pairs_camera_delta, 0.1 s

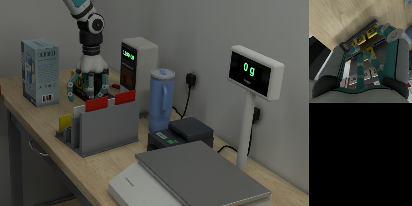R -215 -25 1776, -2 94 33, 63 27 -73, 16, tips 0 -16 147, 67 -22 147, 9 13 147, -9 13 147, -67 -22 147. Camera 791, 6 -92 -38

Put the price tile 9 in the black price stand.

position x=-1 y=+13 z=+6 grip=-1 thumb thumb_x=+0 thumb_y=+0 thumb_z=+0 index index_x=+0 index_y=+1 index_z=+0 middle middle_x=+0 middle_y=+0 middle_z=+0 ring ring_x=+0 ring_y=+0 ring_z=+0 little little_x=+0 little_y=+1 little_z=+0
